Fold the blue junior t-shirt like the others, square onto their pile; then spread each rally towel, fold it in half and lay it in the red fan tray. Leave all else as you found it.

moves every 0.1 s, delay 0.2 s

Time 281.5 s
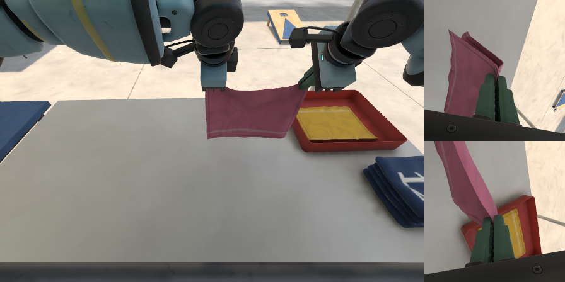C550 R561562347501585553501447585002e621531276 L503562347501585553502447585003e427514296 E500550

B503459496
B503459496
B503459497
B503460497
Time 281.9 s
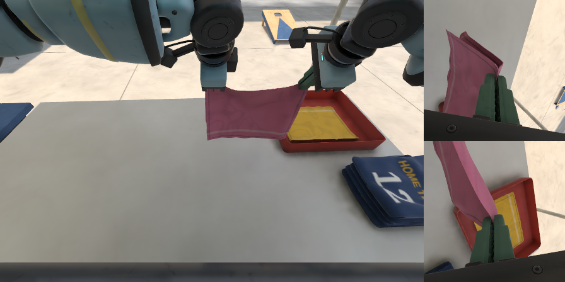C550 R561562347501585553501447585002e621531276 L503562347501585553502447585003e427514296 E500550

B502461497
B502461497
B503462497
B503463497
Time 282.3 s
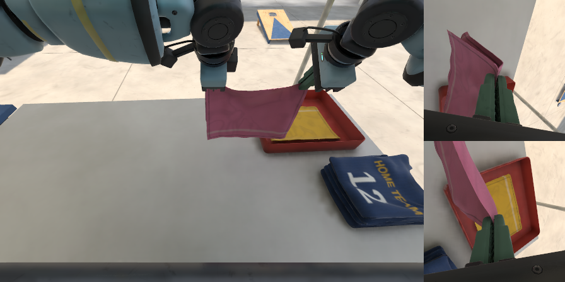C550 R561562347501585553501447585002e624531276 L503563347501585553502447585003e429514296 E500550

B503464497
B502465497
B502466497
B502467497
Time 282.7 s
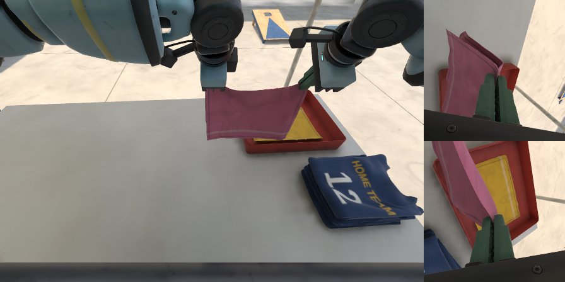C550 R561562347501585553501447585002e622531276 L503563347501585553502447585003e427514296 E500550

B502469497
B502470497
B502472498
B502473498
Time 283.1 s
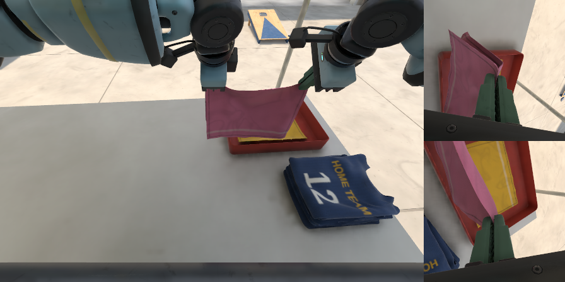C550 R561562347501585553501447585002e622531276 L503562347501585553502447585003e427514296 E500550

B502475498
B502477498
B502479498
B501481498
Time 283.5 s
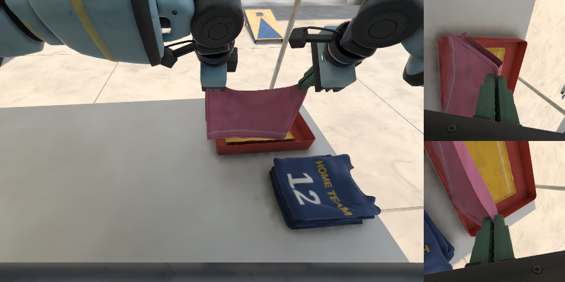C550 R561562347501585553501447585002e622531276 L503562347501585553502447585003e428514296 E500550

B501483499
B501484499
B501486499
B501489499
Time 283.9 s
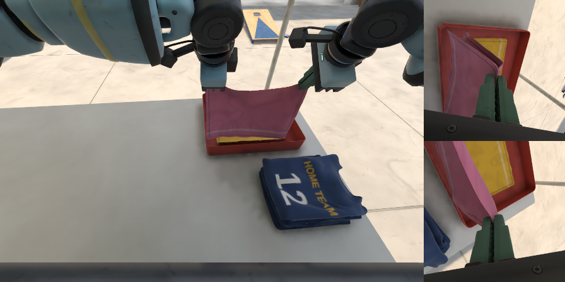C550 R561562347501585553501447585002e623531276 L503562347501585553502447585003e428514296 E500550

B501491499
B500493499
B500495500
hold
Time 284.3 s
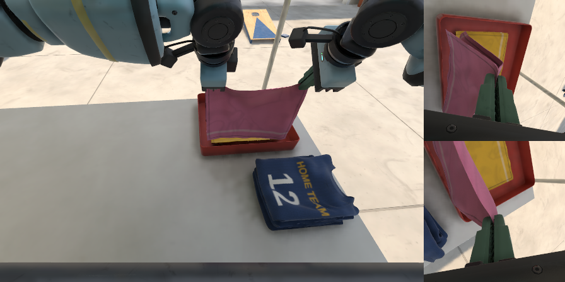C550 R561562347501585553501447585002e623531276 L503562347501585553502447585003e429514296 E500550

hold
hold
hold
hold
